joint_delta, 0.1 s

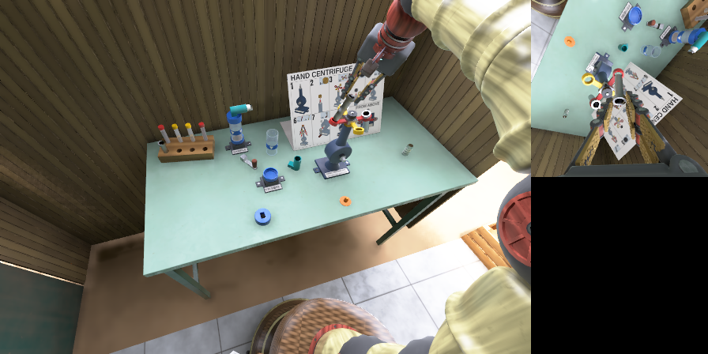R joints -5 1 15 78 6 65 27, 646 88 344, 34 13 -93, 34 90 26, 26. Torso joints 52. Base. Camera 48 208 714, 57 13 -81, 22 -98 0

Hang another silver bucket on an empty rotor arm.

R493491513521499475504494
